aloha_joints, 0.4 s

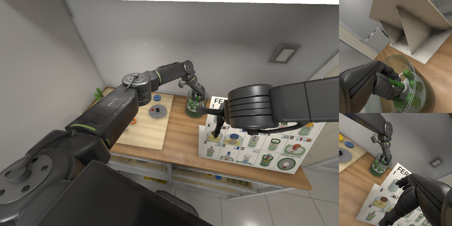R joints 134 22 -116 133 -101 68 -69, 402 -30 1106, 0 0 -100, 100 0 0, 81, tips 13 -10 103, 18 89 104, 3 90 105, -11 90 102, -24 88 86. L joints 82 16 -91 38 124 -68 -74, 646 86 960, 0 0 -100, -6 100 0, 8, tips 13 -29 104, 20 -50 105, 5 -50 105, -8 -34 52, -18 -33 47. Torso joints 760. Base. Head 24 49. Camera 126 32 1426, 59 27 -76, 41 -91 0
[1.438, 0.274, -1.589, 0.658, 2.156, -1.193, -1.287, 0.10, 0.013, -0.029, 0.104, 0.020, -0.050, 0.105, 0.005, -0.050, 0.105, -0.008, -0.034, 0.052, -0.018, -0.033, 0.047, 2.347, 0.390, -2.032, 2.319, -1.768, 1.190, -1.202, 1.00, 0.013, -0.010, 0.103, 0.018, 0.089, 0.104, 0.003, 0.090, 0.105, -0.011, 0.090, 0.102, -0.024, 0.088, 0.086, 0.760, 0.000, 0.000, 0.000, 0.419, 0.860]

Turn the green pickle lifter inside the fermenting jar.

[1.438, 0.275, -1.589, 0.660, 2.155, -1.192, -1.285, 0.00, 0.015, -0.045, 0.098, 0.018, -0.041, 0.102, 0.005, -0.042, 0.101, -0.008, -0.034, 0.048, -0.018, -0.035, 0.044, 2.347, 0.390, -2.032, 2.320, -1.768, 1.190, -1.201, 1.00, 0.013, -0.010, 0.103, 0.018, 0.089, 0.104, 0.003, 0.090, 0.105, -0.011, 0.090, 0.102, -0.024, 0.088, 0.086, 0.760, 0.000, 0.000, 0.000, 0.420, 0.860]
